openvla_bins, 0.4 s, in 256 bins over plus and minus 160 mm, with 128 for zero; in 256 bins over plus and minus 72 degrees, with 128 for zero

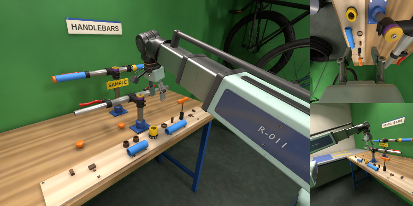R 12 -34 683, 16 80 58, -67 -34 65, 54. Base. Camera 1242, 3 -91 -42

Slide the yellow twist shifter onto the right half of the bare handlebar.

109 190 116 148 138 107 144 128 128 128
